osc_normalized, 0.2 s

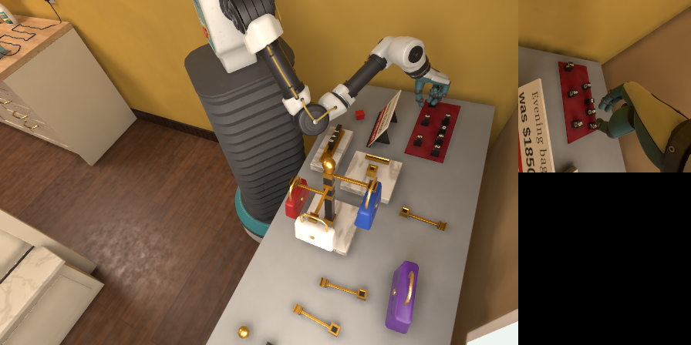R 453 -403 177, -7 -20 -98, 99 -9 -5, 19, tips 15 31 124, 23 64 125, 6 66 125, -10 40 65, -21 39 59. Base. Camera -201 -968 930, 8 61 -79, 91 -36 -19

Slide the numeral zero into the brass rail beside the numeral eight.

[0.118, -0.037, -0.120, -0.007, 0.056, 0.189, 0.51, -0.002, -0.024, 0.008, 0.000, 0.015, 0.000, 0.000, 0.000, 0.000, 0.000, 0.000, 0.000, 0.004, -0.006, 0.004, 0.000, 0.000, 0.000]
